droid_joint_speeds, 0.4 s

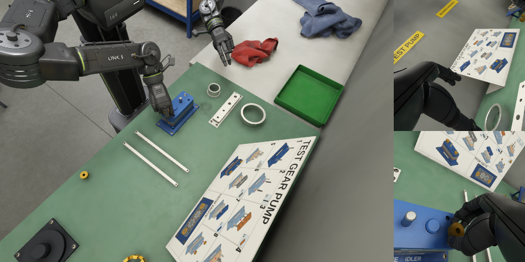R joints 105 46 -121 126 50 -81 117, 477 -196 91, 0 1 -100, 87 -49 0, 17, tips 13 25 104, 21 54 105, 5 55 105, -8 36 47, -18 35 42. L joints 102 48 -124 125 -19 -42 95, 540 71 165, 67 -20 -72, -47 64 -61, 80, tips 13 7 104, 20 -85 106, 5 -86 105, -9 -34 55, -19 -34 49. Torso joints 728. Base. Camera 779 -466 690, -25 40 -88, 80 59 4

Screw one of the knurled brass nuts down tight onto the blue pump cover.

[0.00, 0.00, 0.00, 0.00, 0.00, 0.00, 0.00, 0.70, -0.012, -0.073, 0.028, 0.007, 0.042, 0.012, -0.001, 0.041, 0.013, 0.000, 0.000, 0.000, 0.000, 0.000, 0.000, 0.00, 0.00, 0.00, 0.00, 0.00, 0.00, 0.00, 0.01, 0.000, 0.000, 0.000, 0.000, 0.000, 0.000, 0.000, 0.000, 0.000, 0.000, 0.000, 0.000, 0.000, 0.000, 0.000, 0.000, 0.000, 0.000, 0.000]
